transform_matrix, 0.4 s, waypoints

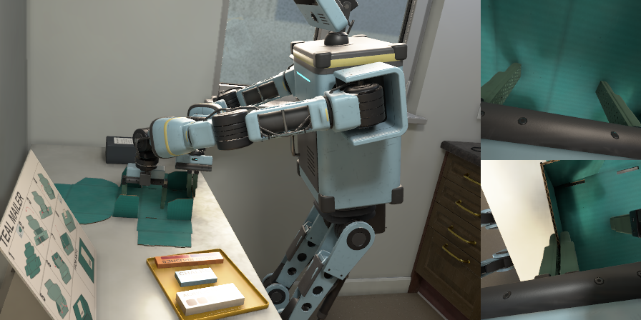R 411 4 55, -1 37 -93, 100 5 0, 2. L 554 17 15, 0 -1 -100, -100 -4 0, 105. Base. Camera 479 1392 636, -14 -94 -31, -99 10 13
right matrix: -0.045 0.999 -0.013 0.411 0.928 0.047 0.369 0.004 0.369 0.004 -0.929 0.055; gripper: 0.002
left matrix: 0.041 -0.999 0.001 0.554 -0.999 -0.041 -0.005 0.017 0.005 -0.001 -1.000 0.015; gripper: 0.105
base: 0.000 0.000 0.000

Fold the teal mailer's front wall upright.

right matrix: -0.051 0.998 -0.022 0.413 0.930 0.055 0.363 0.003 0.363 -0.002 -0.932 0.051; gripper: 0.000
left matrix: 0.040 -0.999 0.030 0.570 -0.999 -0.040 -0.006 0.033 0.007 -0.030 -1.000 0.023; gripper: 0.106
